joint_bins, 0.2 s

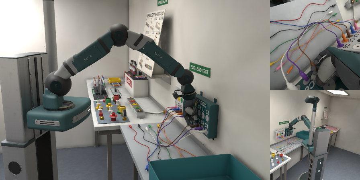R joints -18 46 83 38 -106, 665 153 129, 52 -44 -73, -30 71 -64, 1, tips 21 35 106, 20 56 109, 7 45 63. Torso joints 673. Base. Camera 652 -1091 575, -21 95 -22, 98 22 0

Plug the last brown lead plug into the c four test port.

127 115 143 124 133 17 128 124 129 128 131 128 128 128 128 128 128 128 128
